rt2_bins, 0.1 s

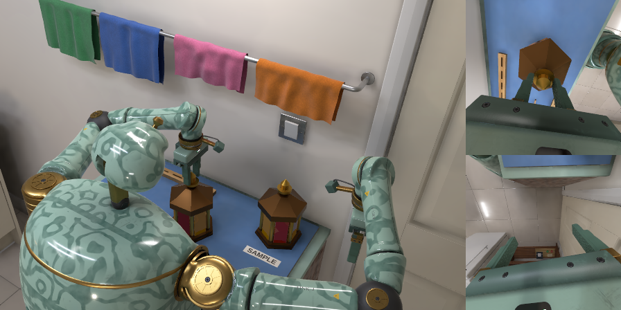R 410 -434 274, 0 -1 -100, 98 20 0, 110. L 441 78 221, 1 1 -100, -100 -1 -1, 38. Base. Camera -446 -561 1119, 70 39 -60, 52 -86 4

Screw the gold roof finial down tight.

0 128 128 128 128 128 128 0 128 128 128 128 128 128 166 128 128 128
